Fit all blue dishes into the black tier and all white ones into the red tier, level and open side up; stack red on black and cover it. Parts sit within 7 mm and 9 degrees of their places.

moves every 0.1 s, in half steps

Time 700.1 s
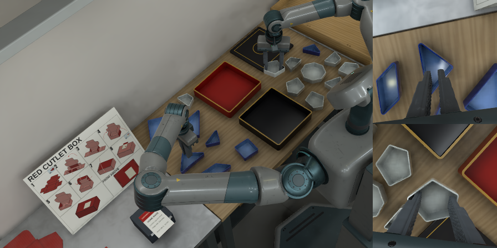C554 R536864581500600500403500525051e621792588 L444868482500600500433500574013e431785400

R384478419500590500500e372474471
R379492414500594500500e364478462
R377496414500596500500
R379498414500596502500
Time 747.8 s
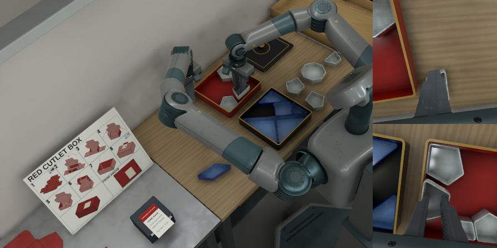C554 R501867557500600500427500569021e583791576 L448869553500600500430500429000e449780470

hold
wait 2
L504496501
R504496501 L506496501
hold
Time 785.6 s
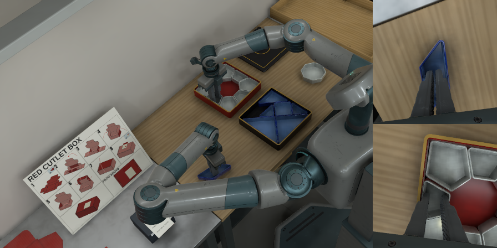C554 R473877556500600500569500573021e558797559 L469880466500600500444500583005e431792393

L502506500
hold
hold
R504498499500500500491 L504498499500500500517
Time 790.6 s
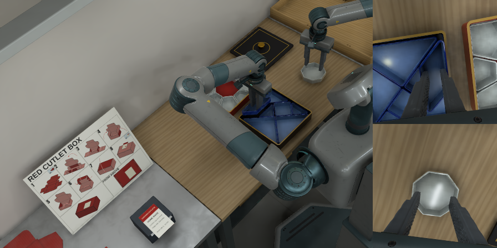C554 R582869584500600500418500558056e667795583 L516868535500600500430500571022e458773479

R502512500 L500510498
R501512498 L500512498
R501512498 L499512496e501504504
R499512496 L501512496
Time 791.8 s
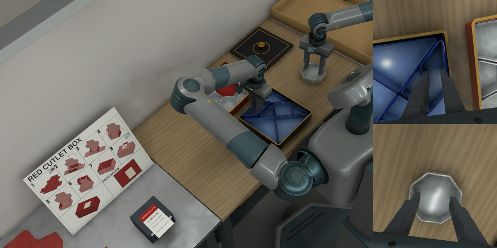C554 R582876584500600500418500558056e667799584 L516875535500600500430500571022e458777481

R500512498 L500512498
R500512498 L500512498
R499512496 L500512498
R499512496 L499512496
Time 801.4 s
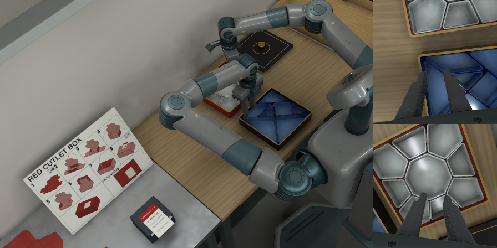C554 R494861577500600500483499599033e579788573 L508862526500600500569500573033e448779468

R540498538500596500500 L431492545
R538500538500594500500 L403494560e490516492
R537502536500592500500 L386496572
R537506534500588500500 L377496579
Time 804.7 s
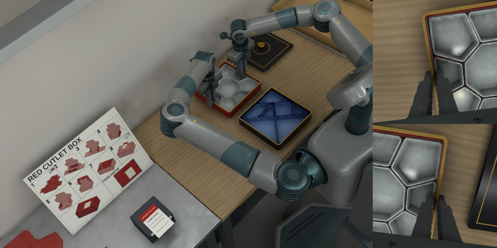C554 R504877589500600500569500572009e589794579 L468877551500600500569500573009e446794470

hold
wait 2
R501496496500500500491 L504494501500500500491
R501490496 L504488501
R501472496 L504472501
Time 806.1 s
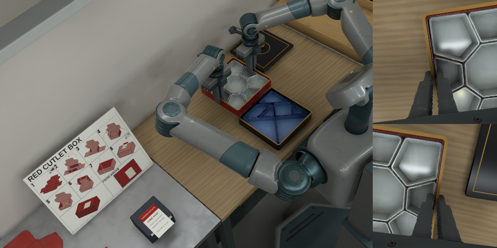C554 R517862577499600501570500572009e600782581 L480862540500600501569500572009e444784464

R619488387500502498500e586472517 L619486396500504500500
R623492385500502498500e583476513 L622490391
R623494385e576476509 L622494391
R619498387500502498500e567480505 L619496394498504499500
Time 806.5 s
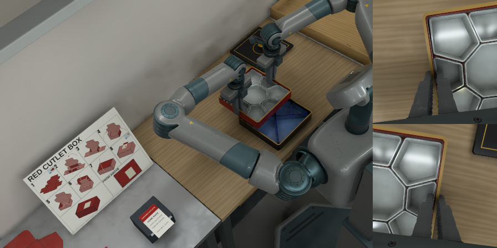C554 R536862560499600501571500571009e615778583 L499862523499600501570500571009e443780460

R612500393e558482503 L614500399
R595506408e544492504 L597506413
R573510427500502498500e527496502 L577508433
R545508454 L548506458
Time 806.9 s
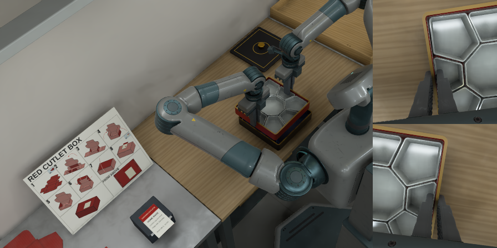C554 R551864546499600500571500570009e624776584 L514863509500600500571500571009e445778463

R523502476500500498500
hold
hold
hold
hold
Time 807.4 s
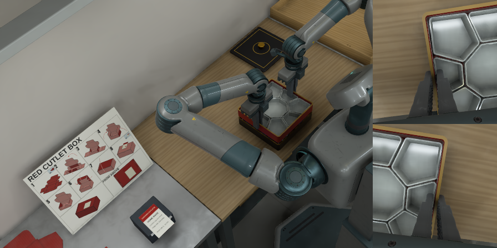C554 R553864544500600500571501570009e625776584 L516864508501600500571500570009e446778464

R499494496
L502494500
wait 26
R499500496 L504500499
R500506498 L504506499
R500512498 L504512499
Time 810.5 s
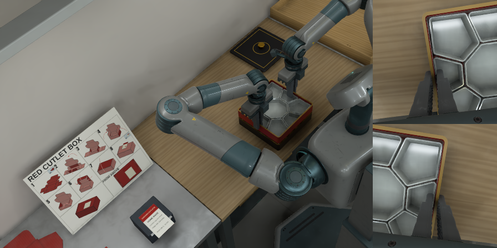C554 R553866544500600500571500570009e625777584 L516865508500600500571500570009e446779464

R500514498 L504514501
R499516496 L502514500
R499514496 L502514500
R499508496
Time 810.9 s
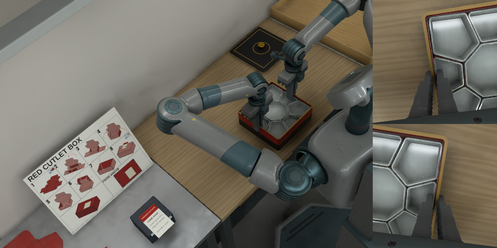C554 R553868544500600500571500570009e624779585 L516868508501600500571500570009e445781465

hold
hold
hold
R499502496500500500517 L504500499500500502517
hold
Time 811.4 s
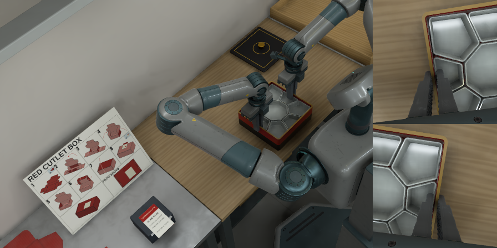C554 R553868544500600500571500570010e624779585 L516868508501600500571500570023e445782465

L502500500
hold
R501498498
hold
hold
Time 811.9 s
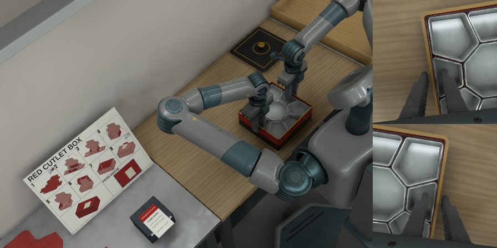C554 R553869544500600500571500570026e624779585 L516869508500600500571500570026e446781465

R502474500 L501476498e503482495
R501448504 L499454496e503468487
R494430526 L488430491e496454466
R486430555 L472424478
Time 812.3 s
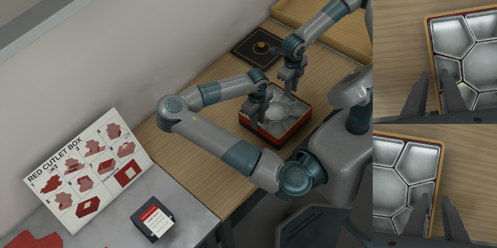C554 R552862546500600500571500570026e625776584 L515861507500600500571500570026e446777464

R475448592 L442434462
R465468621500500500527e515506503 L415454444
R460486643 L393476431
R456494654 L381488423e444528349
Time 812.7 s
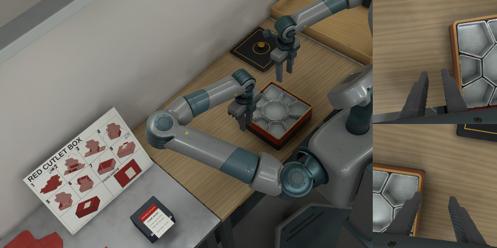C554 R547856566500600499571501570053e629775584 L501854499500600501571500570026e439775447

R457496658 L378496420e451534343
R458498660 L381498421e462536347
R460498662 L399498431
R458500662 L422498447
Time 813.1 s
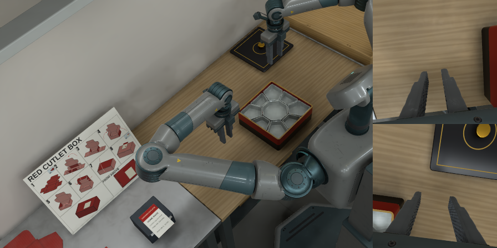C554 R540856592500600499571501570053e625780585 L482854487500600501571499570026e432780421

R458502660 L453498468
R459506658
R462516651
R465526638
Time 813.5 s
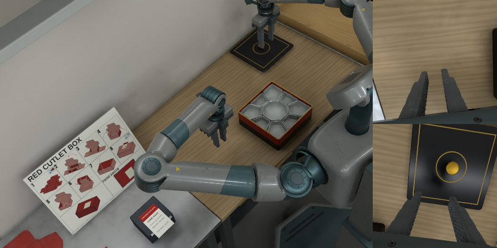C554 R533857618500600498571501570053e614785585 L478854484500600500571500570026e431783414

R472540609
R481548574
R489538542
R496522517
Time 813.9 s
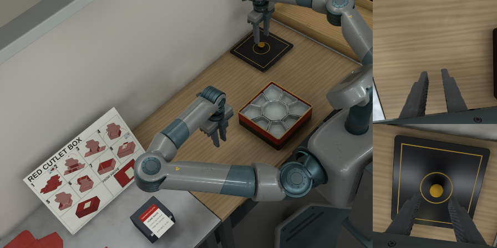C554 R529864630500600499571501570053e602793584 L478854484500600500571500570026e431783414

hold
hold
hold
hold
R502518500
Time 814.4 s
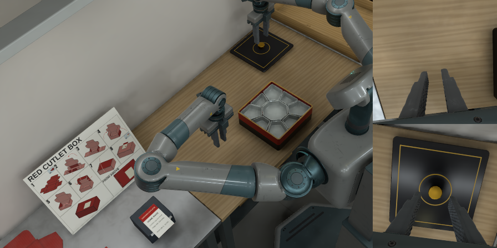C554 R529865630500600500571500570053e601793584 L478854484500600500571500570026e431783414

R500540502
R502562501
R500568500
R502556500
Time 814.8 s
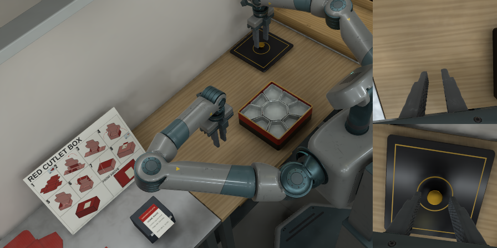C554 R529873631500600500571500570053e601798584 L478854484500600500571500570026e431783414

R501540498
R502520500
R503508497
hold
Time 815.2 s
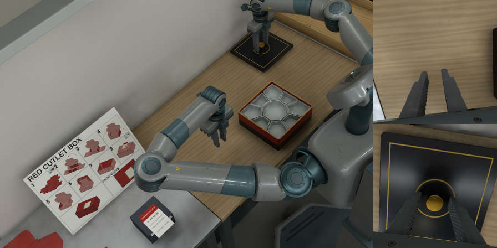C554 R529878631500600500571500570053e601801584 L478854484500600500571500570026e431783414

hold
hold
R502498500502500500477
hold
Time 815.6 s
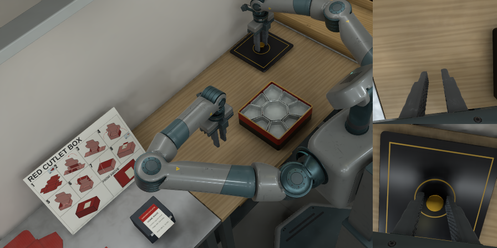C554 R529879631500600500571500570031e601801584 L478854484500600500571500570026e431783414

hold
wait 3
R501472498500500500490
R501446498500500500490
R501410498500500500490
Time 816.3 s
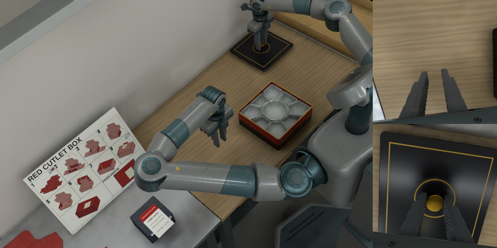C554 R529876631500600500571500570031e601799584 L478854484500600500571500570026e431783414

R504388493e495440489 L501498498
R506382472
R505390443
R506416406
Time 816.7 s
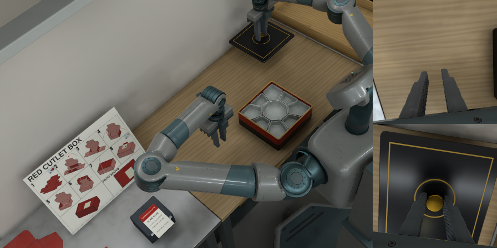C554 R529859628500600501571499570031e603788583 L478854484500600500571500570026e431783414

R509442374
R510466350
R511482337
R511492331
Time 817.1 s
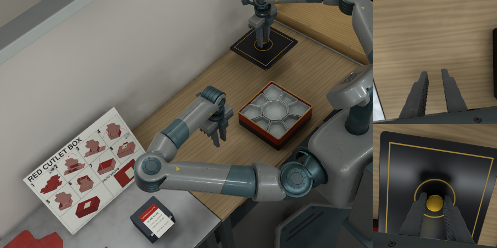C554 R530852606500600502571499570031e613780584 L478854484500600500571500570026e431783414

R511496329e524474496
R511498329e511472493
R510498327e498472490
R510498327e485472487
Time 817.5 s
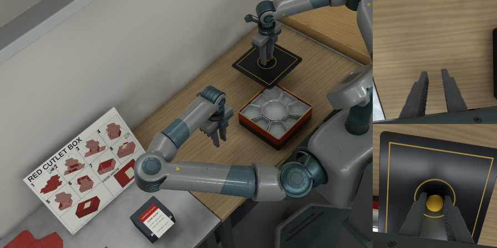C554 R531851579500600501571499570031e616775583 L478854484500600500571500570026e431783414

R511498329498500500500e474472486
R511498329e463472482
R512500333e452472479
R511504337e441474475
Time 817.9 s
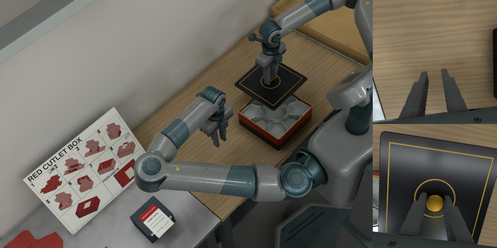C554 R533852551500600501571499570031e612770580 L478854484500600500571500570026e431783414

R511508345e434478473
R508516371e437486476
R507522400e444496480
R504518437e462502488
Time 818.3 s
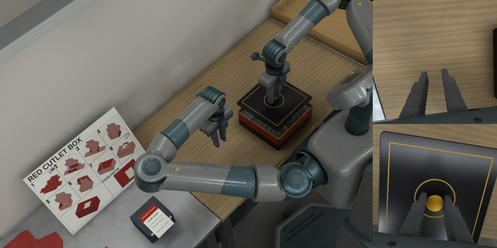C554 R534854529500600501571499570031e602766576 L478854484500600500571500570026e431783414

Re481506496
hold
hold
hold
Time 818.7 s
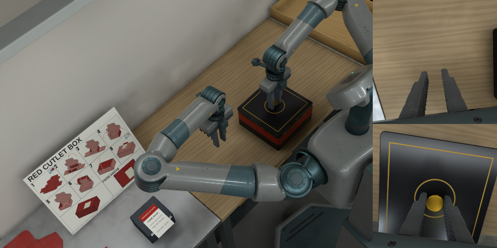C554 R534856526500600500571500570031e599767575 L478854484500600500571500570026e431783414

hold
R504502499
R506508501
R506514501
R506514501
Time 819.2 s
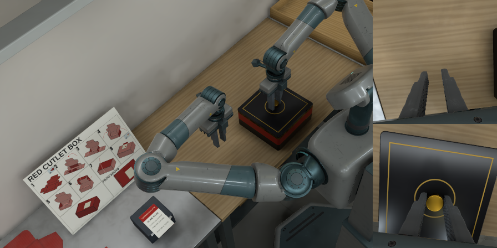C554 R534857526500600501571500570031e599768576 L478854484500600500571500570026e431783414

R504514499
R504514499
hold
hold
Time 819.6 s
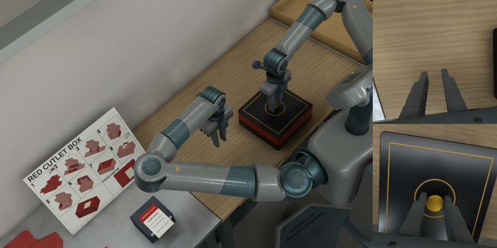C554 R534860526500600501571500570031e599769576 L478854484500600500571500570026e431783414

hold
R502496500
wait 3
R504498499500500500525
hold
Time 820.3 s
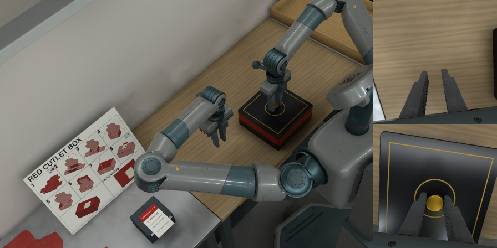C554 R534860526500600500571500570045e599769576 L478854484500600500571500570026e431783414

hold
hold
R502498500
R502480500
R504454499
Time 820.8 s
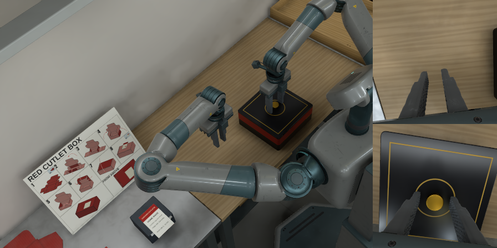C554 R534858526500600500571500570056e599769576 L478854484500600500571500570026e431783414

R520430516
R542420537
R571434567
R596456592
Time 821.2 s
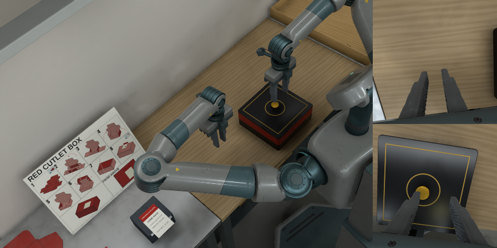C554 R541847532500600501571500570056e609764577 L478854484500600500571500570026e431783414

R614478609e658520532
R620490615e667530526
R609496604e648532516
R590498584e619530509
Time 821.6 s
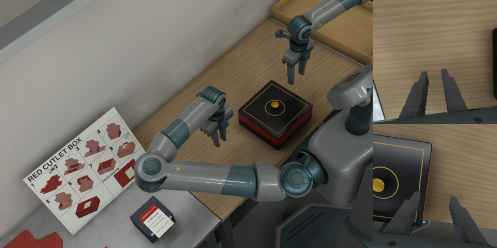C554 R559845550499600500571501570056e635768581 L478854484500600500571500570026e431783414

R558498554
R531498528
R511498510
hold
